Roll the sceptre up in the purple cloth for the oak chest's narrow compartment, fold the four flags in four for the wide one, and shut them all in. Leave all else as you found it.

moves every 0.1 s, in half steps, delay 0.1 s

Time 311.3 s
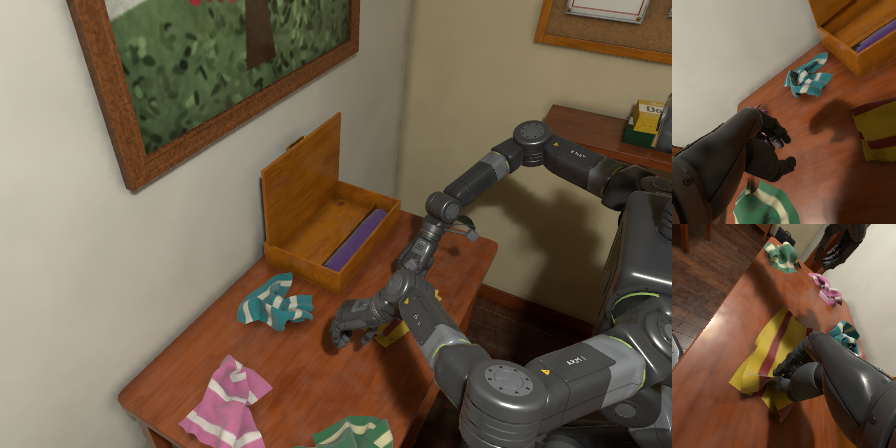C538 R555734481500600500433500426000t514536624i523545624m503546624r487547622l472549609e632660538 L512713419500600500592500461021t515471624i521435625m504435625r487435621l473433610e555643335

R496458496e498474498
R498464496e498480498 L502498500
R500474496e498490498
Re502494500
R502494500
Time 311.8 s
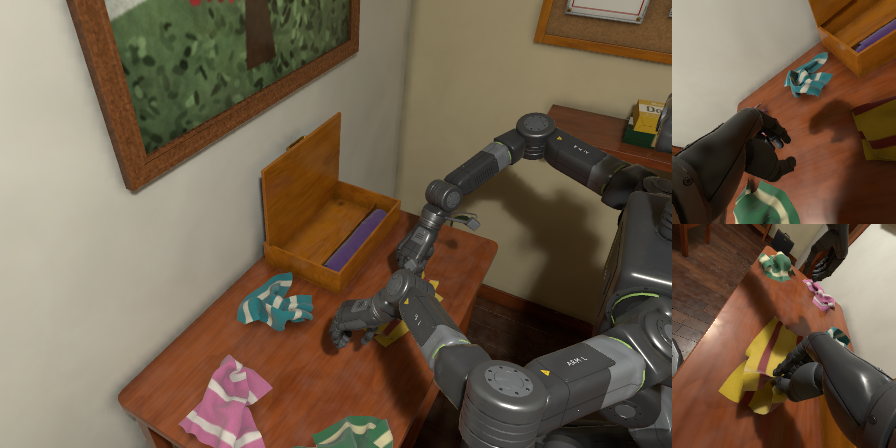C538 R554725479500600500433500426000t514536624i523545624m503546624r487547622l472549609e632655538 L512713419500600500592500461021t515471624i521435625m504435625r487435621l473433610e555643335

hold
hold
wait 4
R506508504
R507518508
R513528513
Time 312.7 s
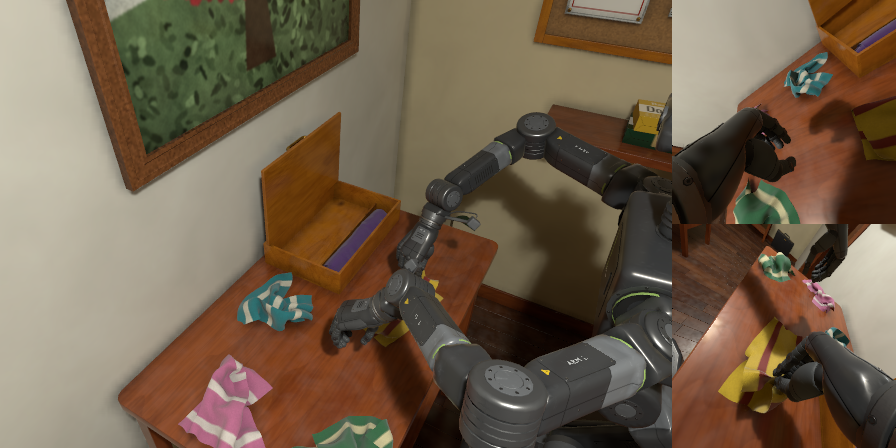C538 R554726480500600500433500426000t514536624i523546624m503546624r487547622l472549609e632655538 L512713419500600500592500461021t515471624i521435625m504435625r487435621l473433610e555643335

R515534515
R517540515
R517540517
R521532521500498500500
R524526528e521514513
